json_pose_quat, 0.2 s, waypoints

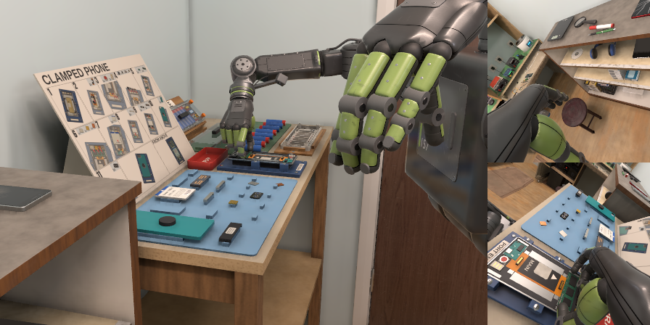R 379 -452 30, -11 3 -99, 29 96 0, 33, tips 15 14 111, 15 81 113, 6 44 74, -10 41 64, -21 40 59. L 295 369 277, 0 0 -100, -83 -55 -1, 96, tips 15 12 123, 21 -106 124, 4 -106 125, -13 -107 122, -28 -104 102. Base. Camera 439 792 388, -4 -96 -29, -100 4 1
{"right": {"position": [0.379, -0.452, 0.030], "rotation": [0.059, -0.148, -0.987, -0.008], "gripper": 0.033, "thumb": [0.015, 0.014, 0.111], "index": [0.015, 0.081, 0.113], "middle": [0.006, 0.044, 0.074], "ring": [-0.010, 0.041, 0.064], "little": [-0.021, 0.040, 0.059]}, "left": {"position": [0.295, 0.369, 0.277], "rotation": [0.003, -0.882, 0.472, 0.000], "gripper": 0.096, "thumb": [0.015, 0.012, 0.123], "index": [0.021, -0.106, 0.124], "middle": [0.004, -0.106, 0.125], "ring": [-0.013, -0.107, 0.122], "little": [-0.028, -0.104, 0.102]}, "base": [0.000, 0.000, 0.000]}

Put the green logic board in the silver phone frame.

{"right": {"position": [0.379, -0.453, 0.031], "rotation": [0.057, -0.148, -0.987, -0.008], "gripper": 0.038, "thumb": [0.015, 0.011, 0.113], "index": [0.015, 0.082, 0.113], "ring": [-0.010, 0.040, 0.066], "little": [-0.021, 0.039, 0.059]}}
